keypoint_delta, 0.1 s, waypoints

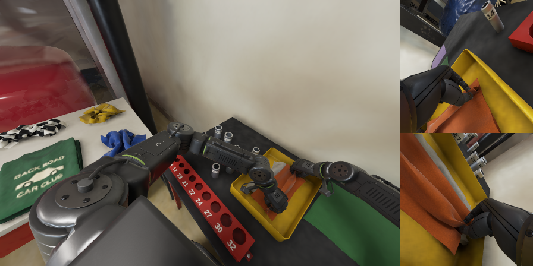R 441 567 316, 20 97 16, -63 0 78, 0, tips 13 33 104, 14 47 105, 5 37 55, -9 35 48, -19 34 44. L 274 569 176, 14 98 11, -63 1 78, 0, tips 12 -34 103, 14 -45 104, 5 -38 53, -9 -36 47, -18 -35 43. Base. Head 36 44. Camera 602, 0 69 72, 100 0 0

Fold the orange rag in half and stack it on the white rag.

R494499507499500500499500500t501506498i501494498m501500499r500500500l500500500 L496501504502499499502499499t501489495i502511495m500500501r500500500l500500500 B501501500
